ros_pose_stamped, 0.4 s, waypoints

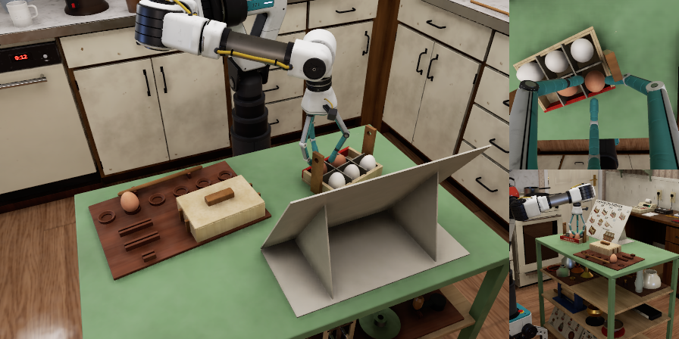R 590 -80 78, 5 5 -100, -67 -74 -7, 41, tips 0 -27 199, 23 14 199, -23 14 199. Base. Camera 1343 -627 737, -72 34 -60, 45 89 -3
pose: {position: {x: 0.5903, y: -0.0803, z: 0.0776}, orientation: {x: -0.933, y: 0.359, z: -0.013, w: 0.034}}
gripper: {position: 0.0412}
thumb: {thumb_x: 0.0000, thumb_y: -0.0270, thumb_z: 0.1993}
index: {index_x: 0.0232, index_y: 0.0137, index_z: 0.1989}
middle: {middle_x: -0.0234, middle_y: 0.0136, middle_z: 0.1992}
base: {forward: 0.0000, left: 0.0000, turn_left: 0.000}

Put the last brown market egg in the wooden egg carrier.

pose: {position: {x: 0.5734, y: -0.1442, z: 0.1451}, orientation: {x: -0.935, y: 0.353, z: -0.013, w: 0.033}}
gripper: {position: 0.0411}
thumb: {thumb_x: 0.0000, thumb_y: -0.0266, thumb_z: 0.1993}
index: {index_x: 0.0233, index_y: 0.0138, index_z: 0.1989}
middle: {middle_x: -0.0229, middle_y: 0.0137, middle_z: 0.1991}
base: {forward: 0.0000, left: 0.0001, turn_left: 0.000}
